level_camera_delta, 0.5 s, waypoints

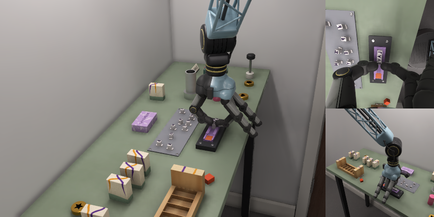R 124 570 923, -2 100 1, 92 2 -39, 5, tips 0 -16 158, 30 126 155, 0 12 160, -30 124 158. Camera 606, -3 48 88, 100 7 0

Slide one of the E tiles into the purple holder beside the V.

R500500500500500500504t500497500m500502500r500498501
